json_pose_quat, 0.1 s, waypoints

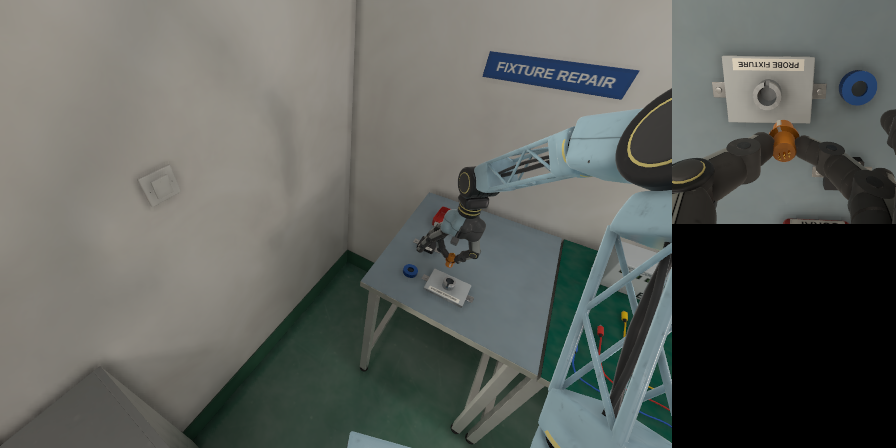R 734 12 128, 0 -1 -100, 39 92 -1, 15, tips 0 -20 175, 30 95 177, 0 18 177, -30 98 176. Camera 21 223 837, 72 17 -67, 23 -97 0
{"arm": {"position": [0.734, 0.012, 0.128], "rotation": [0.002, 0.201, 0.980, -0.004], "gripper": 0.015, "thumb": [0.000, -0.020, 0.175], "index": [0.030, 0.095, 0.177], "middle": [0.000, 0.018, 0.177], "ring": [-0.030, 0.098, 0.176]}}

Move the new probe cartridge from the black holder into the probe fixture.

{"arm": {"position": [0.707, 0.003, 0.118], "rotation": [0.001, 0.336, 0.942, -0.004], "gripper": 0.000, "thumb": [0.000, 0.003, 0.165], "index": [0.030, 0.094, 0.177], "middle": [0.000, -0.017, 0.159]}}
